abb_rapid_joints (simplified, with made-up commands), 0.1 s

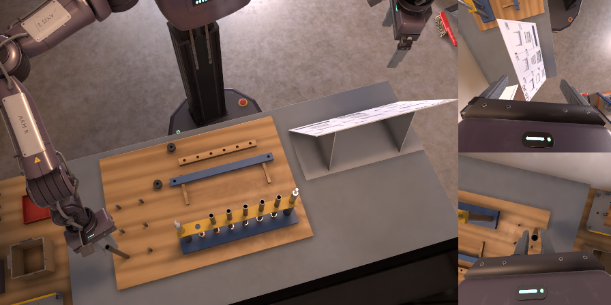R joints 97 76 -119 78 -49 7 -91, 530 -530 197, 34 4 -94, 11 -99 0, 23. L joints 156 40 -147 102 -77 43 -167, 464 297 475, 0 0 -100, -86 50 0, 110. Torso joints 863. Base. Camera 831 -284 1216, -36 15 -92, 45 89 -3
T_ROB_R: MoveAbsJ [96.9,75.7,-118.5,77.6,-48.8,7.1,-91.2], v10, fine, tool0;
T_ROB_R: g_MoveTo 23.3;
T_ROB_L: MoveAbsJ [156.2,39.7,-146.7,102.4,-76.5,43.3,-167.0], v10, fine, tool0;
T_ROB_L: g_MoveTo 110.0;
Set_torso [862.7];
Set_base [0.0,0.0,0.0];

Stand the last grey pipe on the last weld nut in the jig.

T_ROB_R: MoveAbsJ [96.1,75.6,-118.6,77.6,-47.8,7.0,-91.1], v60, fine, tool0;
T_ROB_R: g_MoveTo 23.4;
T_ROB_L: MoveAbsJ [156.2,39.7,-146.7,102.5,-76.6,43.2,-167.0], v10, fine, tool0;
Set_base [-0.1,0.0,0.0];
